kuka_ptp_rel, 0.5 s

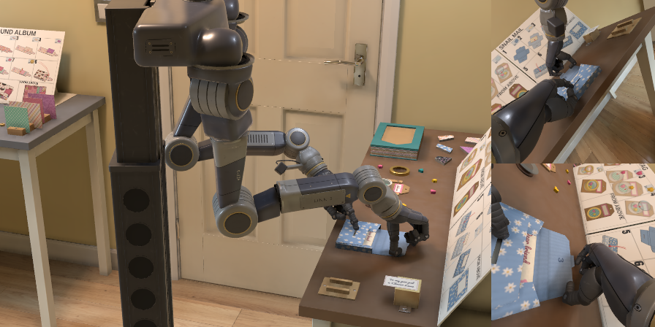R joints -57 15 51 85 1 -55 -40, 514 -63 1, 17 -15 -97, 78 63 4, 24, tips 17 20 106, 17 74 107, 6 44 74, -10 40 66, -22 39 60. L joints 18 -20 -14 106 41 -58 -65, 370 79 6, 18 -18 -97, -68 69 -25, 0, tips 32 -78 94, 29 -111 121, 5 -40 64, -10 -38 58, -22 -38 54. Torso joints 630. Base. Camera 100 -1560 857, 2 92 -38, 100 -2 -1

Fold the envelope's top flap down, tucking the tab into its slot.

R: PTP_REL {A1 -0.64, A2 -1.12, A3 -0.23, A4 -0.26, A5 0.35, A6 2.28, A7 0.14}
R: GRIP(23.9)
R: SET_thumb({thumb_x 1.1, thumb_y 0.0, thumb_z 0.2})
L: PTP_REL {A1 -0.20, A2 0.01, A3 1.67, A4 2.39, A5 0.74, A6 -3.92, A7 -0.93}
L: GRIP(0.6)
